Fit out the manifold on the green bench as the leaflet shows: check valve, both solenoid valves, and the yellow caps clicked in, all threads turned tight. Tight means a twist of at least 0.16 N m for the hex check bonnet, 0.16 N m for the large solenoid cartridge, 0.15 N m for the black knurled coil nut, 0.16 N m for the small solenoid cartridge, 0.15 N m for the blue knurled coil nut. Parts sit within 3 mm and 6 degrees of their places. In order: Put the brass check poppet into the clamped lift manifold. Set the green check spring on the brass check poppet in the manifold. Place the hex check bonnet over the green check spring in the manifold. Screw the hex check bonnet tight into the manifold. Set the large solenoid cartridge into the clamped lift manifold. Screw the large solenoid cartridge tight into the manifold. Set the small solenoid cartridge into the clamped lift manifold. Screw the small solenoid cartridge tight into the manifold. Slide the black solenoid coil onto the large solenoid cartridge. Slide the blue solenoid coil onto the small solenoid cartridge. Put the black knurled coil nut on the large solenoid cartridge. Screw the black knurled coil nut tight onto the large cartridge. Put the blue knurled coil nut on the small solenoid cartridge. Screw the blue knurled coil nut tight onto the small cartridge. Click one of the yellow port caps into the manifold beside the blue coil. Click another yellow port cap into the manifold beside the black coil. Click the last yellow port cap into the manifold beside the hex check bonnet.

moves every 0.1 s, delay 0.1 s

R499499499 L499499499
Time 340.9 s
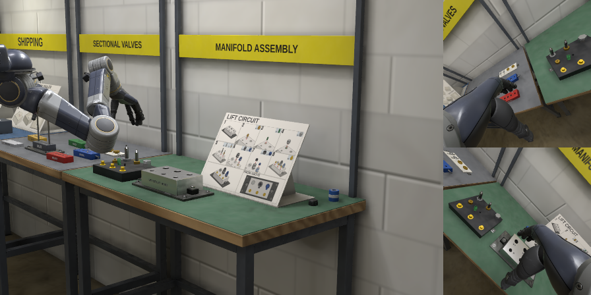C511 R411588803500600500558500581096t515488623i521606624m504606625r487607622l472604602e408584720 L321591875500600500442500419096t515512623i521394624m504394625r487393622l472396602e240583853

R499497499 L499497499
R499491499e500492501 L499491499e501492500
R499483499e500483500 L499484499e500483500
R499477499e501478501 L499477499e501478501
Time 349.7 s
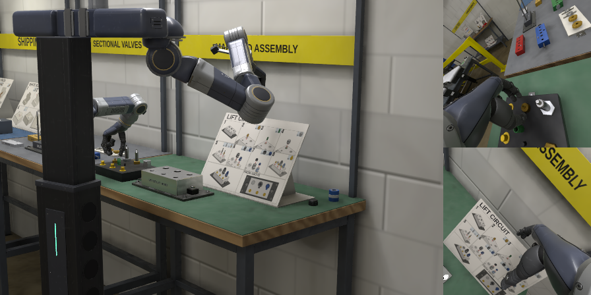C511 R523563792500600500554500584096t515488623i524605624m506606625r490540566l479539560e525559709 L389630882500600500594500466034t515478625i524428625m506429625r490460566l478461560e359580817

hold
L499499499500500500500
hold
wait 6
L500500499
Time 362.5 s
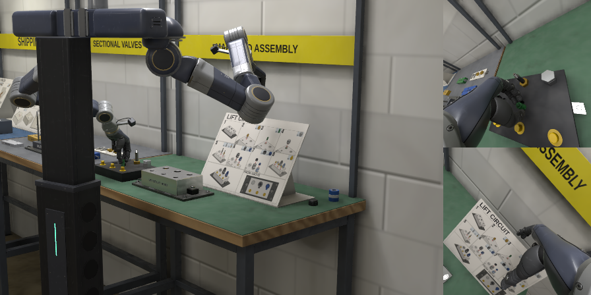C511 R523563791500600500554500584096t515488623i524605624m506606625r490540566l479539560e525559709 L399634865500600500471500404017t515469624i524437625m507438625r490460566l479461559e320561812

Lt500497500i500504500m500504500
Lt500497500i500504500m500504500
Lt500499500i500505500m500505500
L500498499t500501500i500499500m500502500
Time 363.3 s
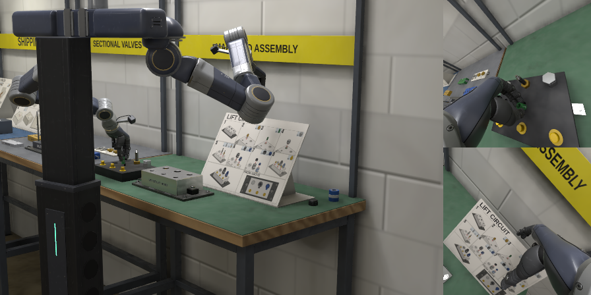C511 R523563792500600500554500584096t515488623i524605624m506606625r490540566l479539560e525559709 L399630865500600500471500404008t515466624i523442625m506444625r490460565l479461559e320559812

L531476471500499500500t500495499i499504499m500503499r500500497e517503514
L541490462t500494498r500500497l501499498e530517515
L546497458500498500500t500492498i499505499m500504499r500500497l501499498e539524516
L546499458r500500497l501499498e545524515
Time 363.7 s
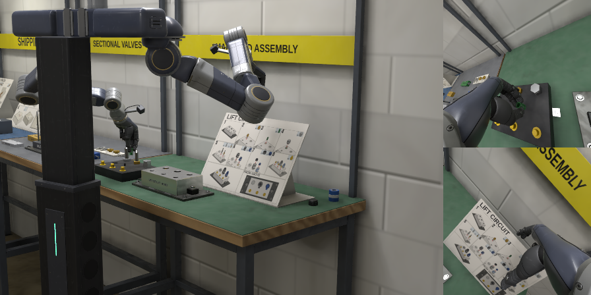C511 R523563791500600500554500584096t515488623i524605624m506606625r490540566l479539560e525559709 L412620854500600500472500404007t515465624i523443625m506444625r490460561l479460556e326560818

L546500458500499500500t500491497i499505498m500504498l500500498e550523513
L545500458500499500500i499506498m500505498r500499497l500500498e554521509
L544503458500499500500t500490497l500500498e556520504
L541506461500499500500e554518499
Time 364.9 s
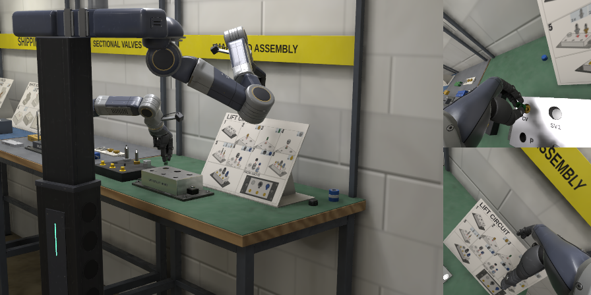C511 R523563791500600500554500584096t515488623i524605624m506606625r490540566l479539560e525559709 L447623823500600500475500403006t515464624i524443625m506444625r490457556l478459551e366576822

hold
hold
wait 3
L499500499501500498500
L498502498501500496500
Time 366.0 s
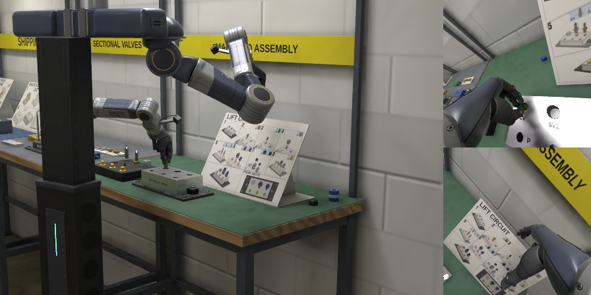C511 R523563791500600500554500584096t515488623i524605624m506606625r490540566l479539560e525559709 L447626822504600501475502403006t515464624i524443625m506444625r490457556l478459551e364577821

L500506500
L499503499
L499501499500500499500
hold
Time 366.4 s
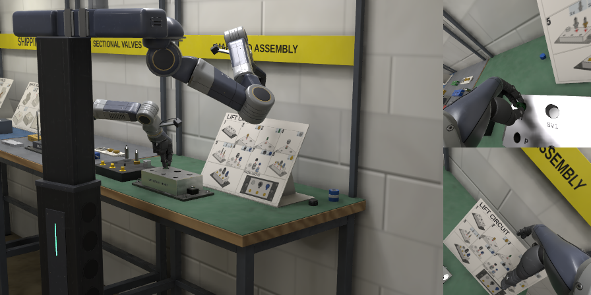C511 R524564791500600500554500584096t515488623i524605624m506606625r490540566l479539560e525559709 L447628822504600501475502403006t515464624i524443625m506444625r490457556l478459551e363578820

hold
hold
R506497502 Lt500495499i499503499m500502499
R515495506500501500500 Lt499500500i500501500m500501500
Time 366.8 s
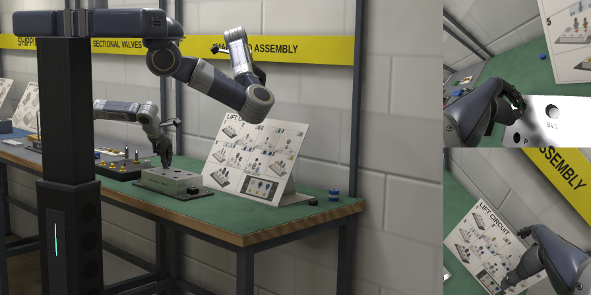C511 R524563791500600500554500584096t515488623i524605624m506606625r490540566l479539560e525559709 L447628822504600501475502403006t515464624i524443625m506444625r490457556l478459551e363578820

R530496513500503500500 L499494500t500501500i500498500m500498500
R544498520500505500500 L499489500t500502500i500497500m500497500
R551499522500505499500e506485513 L498483501t500503500i500496500m500496500e502494506
R550499521501505499500 L496481504t500499500i500501500m500501500e500491508
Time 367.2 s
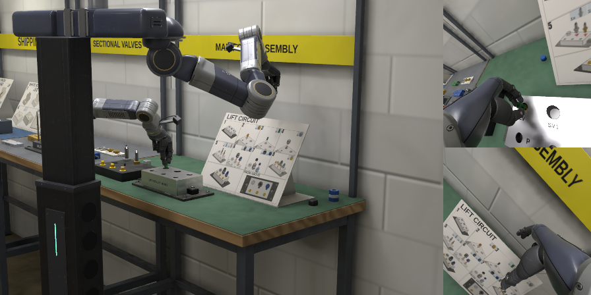C511 R539562798499600499558501581096t515488623i524605624m506606625r490540566l479539560e526556712 L447625822504600501475502403011t515467624i524441625m506442625r490457556l478459551e363578820

R536499515501504499500 L490486516500501501500t500507500i500492500m500491500r500502502l500501502
R520499508 L482495529t500514500i500485500m500484500r500501504l500501503
R508498503 L476499539500502501500r500502507l501503504
L473500544499502501500l501501505e466483504
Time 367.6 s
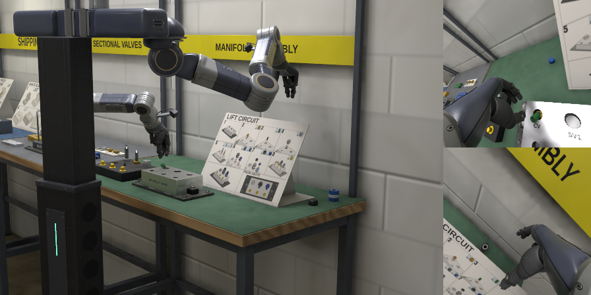C511 R554563804499600500561501579096t515488623i524605624m506606625r490540566l479539560e528551717 L442621832503600501474502403031t515476624i524430626m506430625r490458559l478460553e358574823

L472500548499502501500r500500504e467481504
L473502548500502501500r500500502l500500503e471483502
L474510546500502501500r500500502e476488499
L476517541500502501500l500500502e482492497
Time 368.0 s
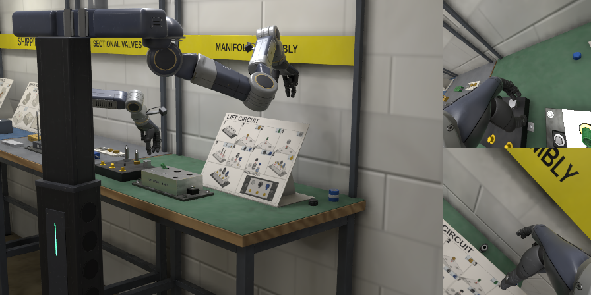C511 R553562804500600500561500579096t515488623i524605624m506606625r490540566l479539560e528551717 L430622852501600500471501404042t515482624i524425626m506425625r490459564l479461558e344567824

L482517529r500500502e490495498
L490512516500501500500r500501501e497499499
L496506506
hold
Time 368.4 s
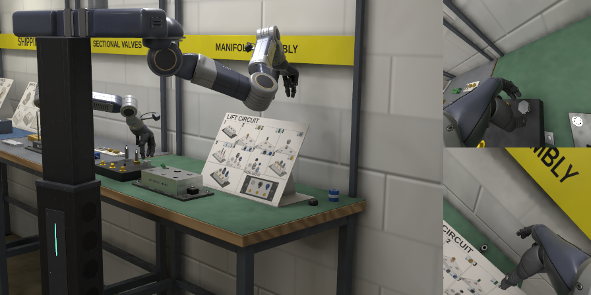C511 R553562804500600500561500579096t515488623i524605624m506606625r490540566l479539560e528551717 L424628864500600499469499405042t515482624i524425626m506425625r490460566l479461559e338564823

hold
hold
L499499499
hold
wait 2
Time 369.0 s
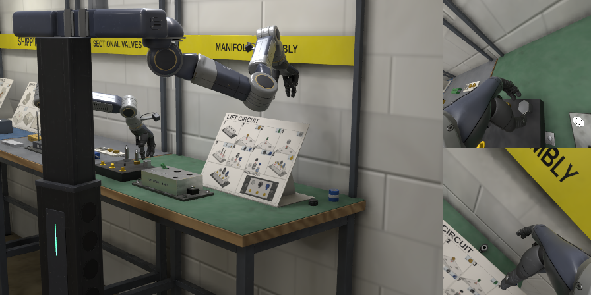C511 R554562804500600500561500579096t515488623i524605624m506606625r490540566l479539560e528551717 L424628864500600500469500405042t515482624i524425626m506425625r490460566l479461559e338564823

hold
R498499498
hold
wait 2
Le502507496
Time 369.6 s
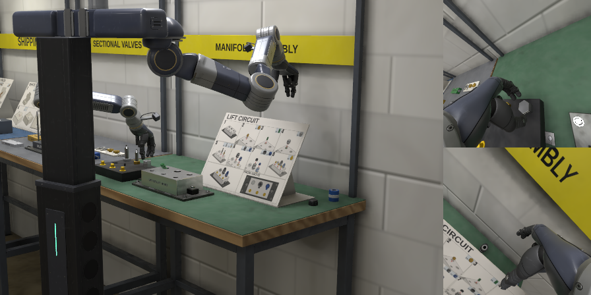C511 R553562804500600500561500579096t515488623i524605624m506606625r490540566l479539560e528551717 L424628864500600500469500405042t515482624i524425626m506425625r490460566l479461559e338564823

Le503520486
Le504529479
Le507530476
Le510529475
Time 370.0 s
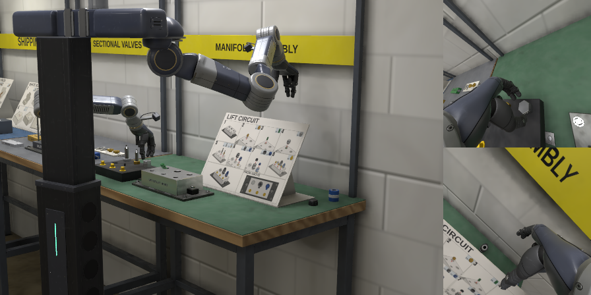C511 R553562804500600500561500579096t515488623i524605624m506606625r490540566l479539560e528551717 L424628864500600499469500405042t515482624i524425626m506425625r490460566l479461559e338572818

Le512527475
Le514526476
Le514522478
hold
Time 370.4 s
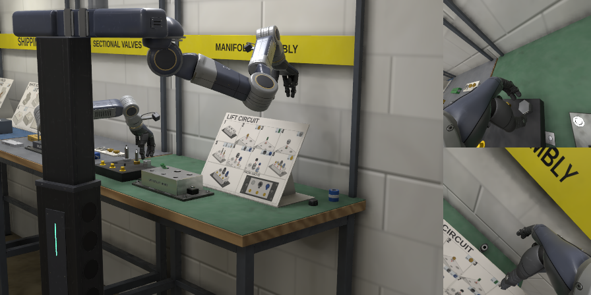C511 R553562804500600500562500579096t515488623i524605624m506606625r490540566l479539560e528551717 L424628864500600499469499405042t515482624i524425626m506425625r490460566l479461559e343584806

hold
hold
L502493494500503500500t500505500i500495500m500495500
L506486487500507500500t500506500i500494500m500494500
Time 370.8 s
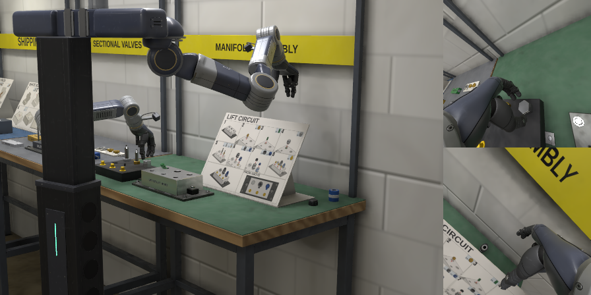C511 R553562804500600500561500579096t515488623i524605624m506606625r490540566l479539560e528551717 L424628863500600499468500405042t515482624i524425626m506425625r490460566l479461559e345587803

L514484473500515500500
L521486460501523500500
L525492453500528500500
L527497451500530500500
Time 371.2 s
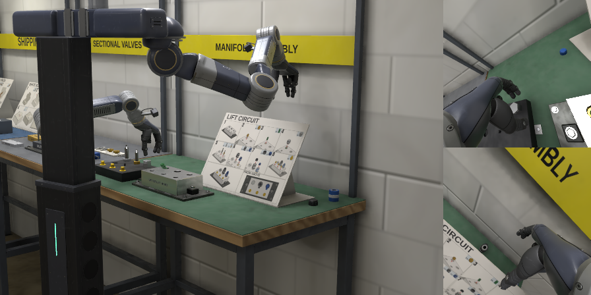C511 R553562804500600500561500579096t515488623i524605624m506606625r490540566l479539560e528551717 L431622850500600500444500417054t514487624i524419625m506419625r490460566l479461559e343586803

L527500451500530500500e500493511
L526500453500529500500e503491516
R499499500 L522500459500525500500e507492515
L517500467499519500500
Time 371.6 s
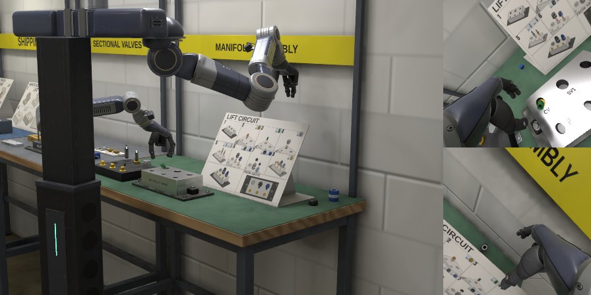C511 R553562804500600500562500579096t515488623i524605624m506606625r490540566l479539560e528551717 L443622830499600501414500449054t514488624i524419625m506419625r490460566l479461559e343584807

L509502481499511500500
L503505493
L500511498500501499500
L499514499
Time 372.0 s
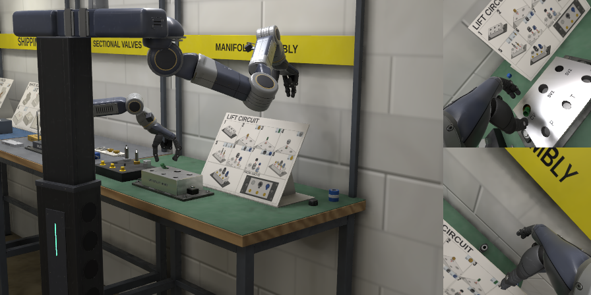C511 R553562804500600500561500579096t515488623i524605624m506606625r490540566l479539560e528551717 L447624823499600500408500461054t514488624i524419625m506419625r490460566l479461559e345583810

L498512500
L498507500t501494500i500504500m500504500
L499503500t501487500i500512500m500512500
Lt500487500i500512500m500512500
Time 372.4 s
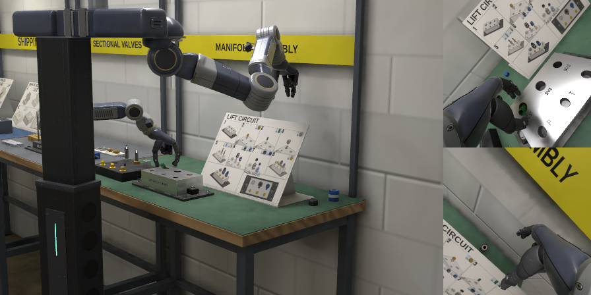C511 R553562804500600500561500579096t515488623i524605624m506606625r490540566l479539560e528551717 L447628823500600500408500462049t515485624i524421626m506421625r490460566l479461559e345584808

Lt500489500i500513500m500512500
Lt500499500i500502500m500501500
Lt500495499i499504499m500503499r500499498l500500498
Lt500497500i500503500m500503500r500500501l501500500
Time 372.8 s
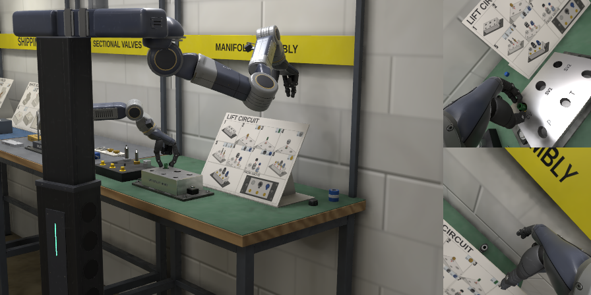C511 R553562804500600500561500579096t515488623i524605624m506606625r490540566l479539560e528551717 L447628823500600500408500462027t515474624i524433626m506432625r490460566l479461559e345584808

Lr500500501l500500501
Lt500499500i500501500m500501500l500500501
Lt500494499i499504499m500503499r500500498l500500499
Lt500499500i499500500m500501500r499500500l501500500
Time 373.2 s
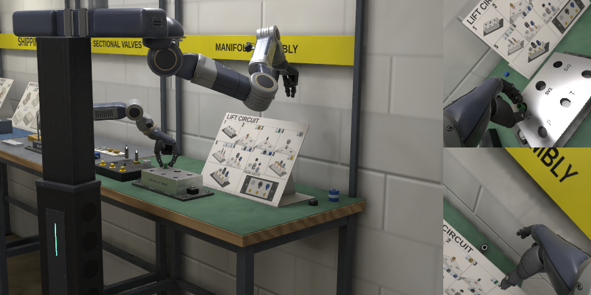C511 R553562804500600500561500579096t515488623i524605624m506606625r490540566l479539560e528551717 L447628823500600500408500462020t515470624i524436625m506435625r490460566l479461560e345584808

Li500499500l501500500
Lr500500501l500500501
hold
Lt500501500
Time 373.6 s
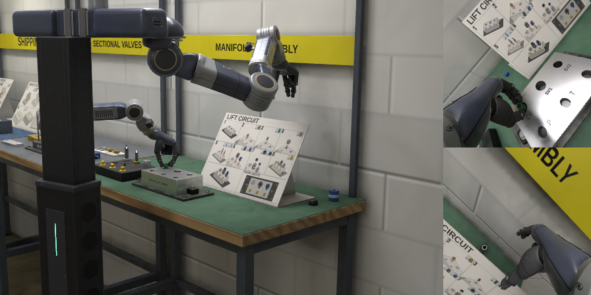C511 R553562804500600500561500579096t515488623i524605624m506606625r490540566l479539560e528551717 L447628823500600500408500462018t515469624i523436625m506436625r490460566l479461560e345584808

hold
hold
Lt500505500i500495500m500495500
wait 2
Li500499500
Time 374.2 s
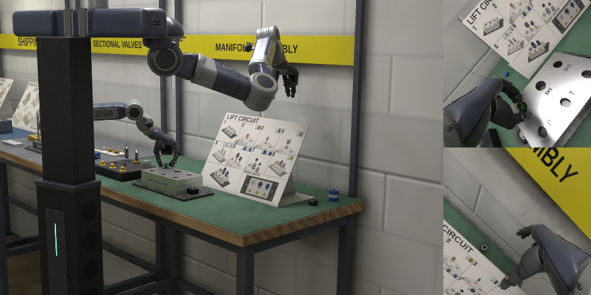C511 R553562804500600500561500579096t515488623i524605624m506606625r490540566l479539560e528551717 L447628823500600500408500462027t515474624i523432625m506432625r490460566l479461560e345584808

L499495499
L499486499
L497481502500498500500
L494481507500495500500
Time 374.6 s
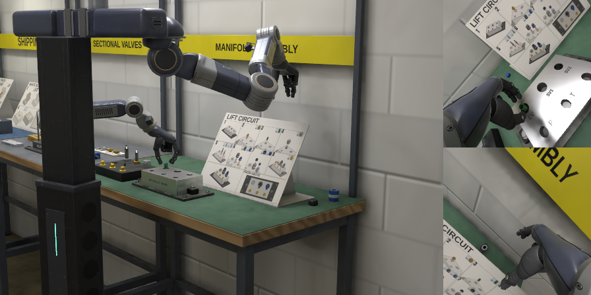C511 R553562804500600500561500579096t515488623i524605624m506606625r490540566l479539560e528551717 L447625823500600500408500461028t515475624i523431625m506431625r490460566l479461560e345583808

L487486520500488500500t500507500i500494500m500493500
L478493537500478500500e494502494
L472499547500470500500e494505490
L469500552500467500500i500498500e498506491
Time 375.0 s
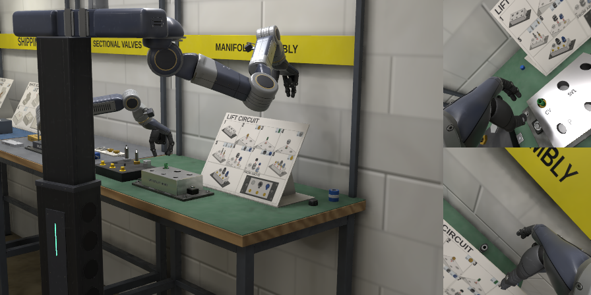C511 R553562804500600500561500579096t515488623i524605624m506606625r490540566l479539560e528551717 L440620835500600500420500440040t515480624i524426625m506425625r490460566l479461560e343583807

L468505553500468500500e502506493
L468514552500468500500e506506494
L474519543500473500500e508505496
L483518528501482501500e507503499
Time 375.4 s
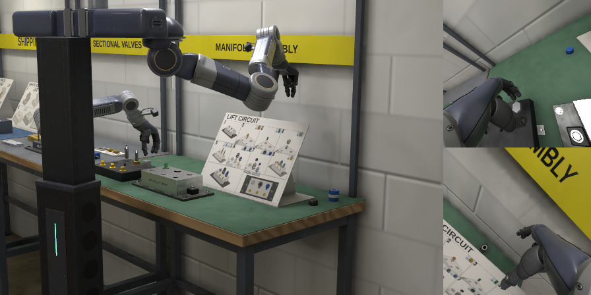C511 R553562804500600500561500579096t515488623i524605624m506606625r490540566l479539560e528551717 L427624858500600499458499409042t515482624i524425625m506424625r490460566l479461560e343586803

L491512514501491501500
L496505504501497500500
hold
hold
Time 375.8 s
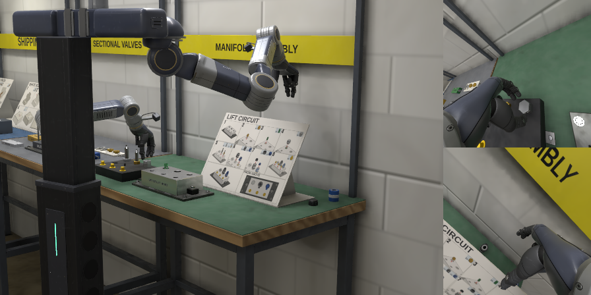C511 R553562804500600500561500579096t515488623i524605624m506606625r490540566l479539560e528551717 L423628864500600500469500405042t515482624i524425625m506424625r490460566l479461560e345587803

L500499499500500500500
hold
hold
hold
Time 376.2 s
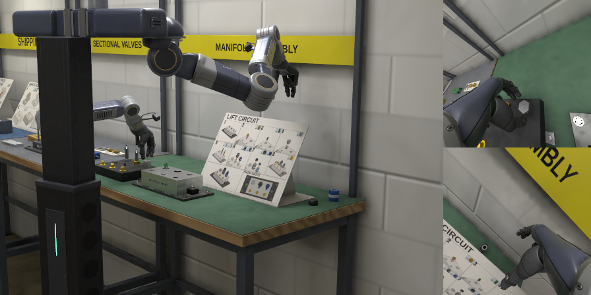C511 R553562804500600500561500579096t515488623i524605624m506606625r490540566l479539560e528551717 L424628864500600500469500405042t515482624i524425625m506424625r490460566l479461560e345587803

hold
L500502499
L501505500
L501511500
L500514500t500496500i500504500m500504500
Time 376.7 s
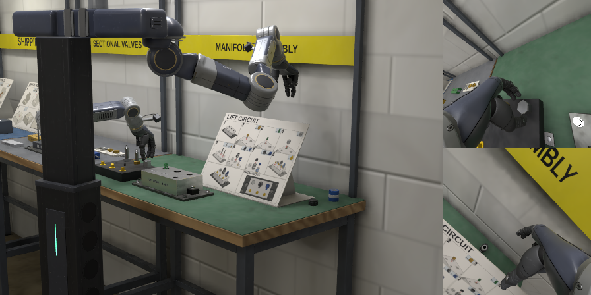C511 R553562804500600500561500579096t515488623i524605624m506606625r490540566l479539560e528551717 L424630864500600500469500405042t515482624i524425625m506424625r490460566l479461560e345587803

L500512499t500488500i500511500m500512500
L499507499t500494500i500506500m500506500
L499503499t501494499m500502499r500500499l500500499
Lt501487497i499504499m500504498r500500497l500500497
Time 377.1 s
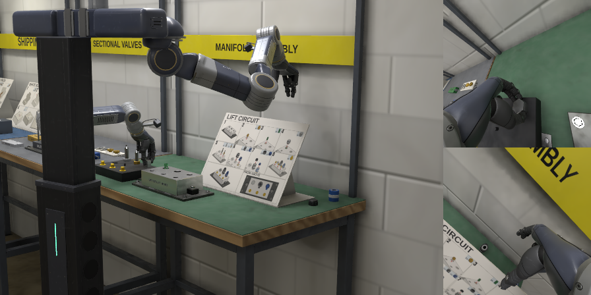C511 R553562804500600500561500579096t515488623i524605624m506606625r490540566l479539560e528551717 L424634864500600500469500405028t515475624i524432625m506432625r490460566l479461560e346588801

Lt502480494i499508497m500509496l501500497
Li499509497r500500497
Lt502481494i499510497m500510497r500500497l501499498
Ll500500498
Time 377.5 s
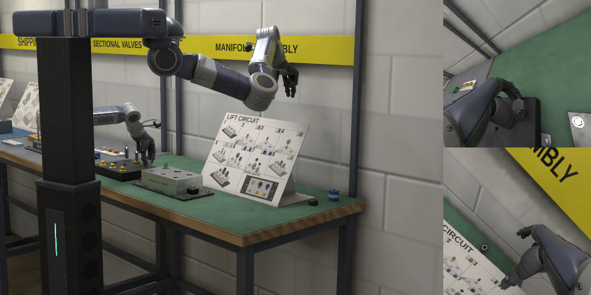C511 R553562804500600500561500579096t515488623i524605624m506606625r490540566l479539560e528551717 L424635864500600500469500405025t515472624i523432625m507432624r490460563l479461557e346589801

L499498500r500500497l500500498
L499491500r500500497l500500498
L500482498500499500500
L503467493501495500500r500499497l500499498e503495510
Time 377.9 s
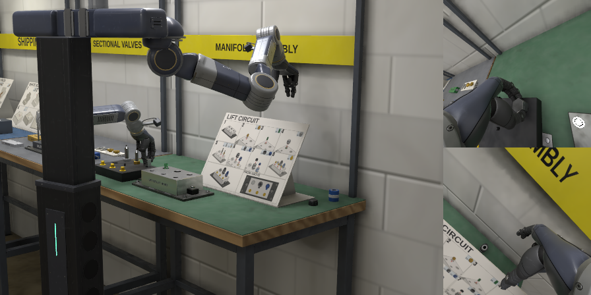C511 R553562804500600500561500579096t515488623i524605624m506606625r490540566l479539560e528551717 L424632864500600500469500405025t515472624i523432625m507432625r490460559l479460554e346588801

L507457484500489500500e511495514
L516463468500478500500e528500514
L524476454500468500500t501482495i499510498r499499499l500499498e546504512
L528488448500463500500e557503510
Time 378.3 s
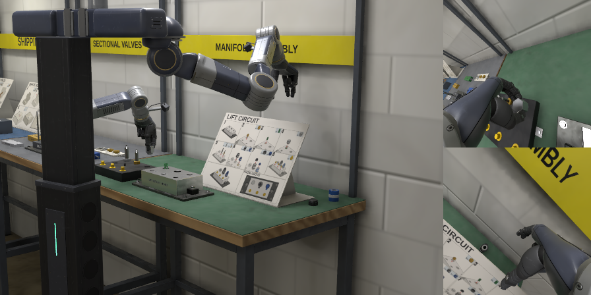C511 R553562804500600500561500579096t515488623i524605624m506606625r490540566l479539560e528551717 L429618854500600500493500400025t515472624i524432625m507432625r490459557l479459552e352587806

L528496449500463500500
L519499463500474501500t501481494r500498499
L509499481500487501500e526502493
L505498491500493499500e518507486
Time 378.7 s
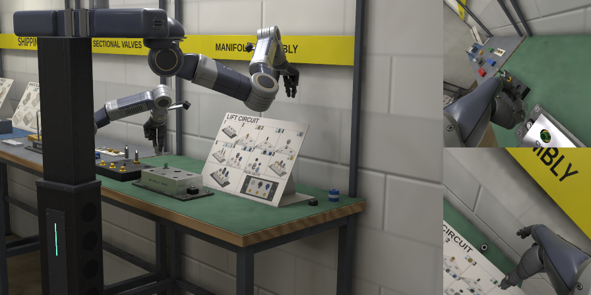C511 R554562804500600500562500579096t515488623i524605624m506606625r490540566l479539560e528551717 L440615837500600501537501407025t515472624i524433625m507433625r490458556l478459551e374588808

L508496492500495497500e521513471
L505498492500495499500e523517457
L499503491500495502500e519514458
L498503491500494502500e515508470
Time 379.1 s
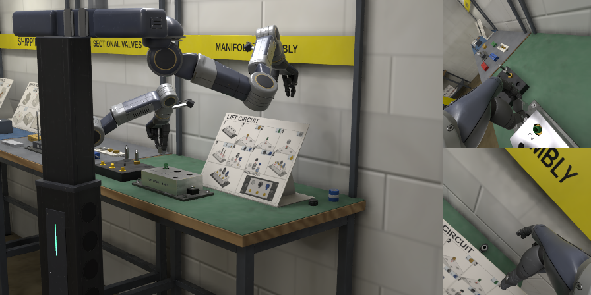C511 R553562804500600500561500579096t515488623i524605624m506606625r490540566l479539560e528551717 L442615833501600500544500410025t515472624i524433625m507433625r490457556l478459551e383594796

L500501492500494500500e514503480
L502500493500494500500e514501483
L502499494500494500500e515500482
L502499493500495500500e515500481
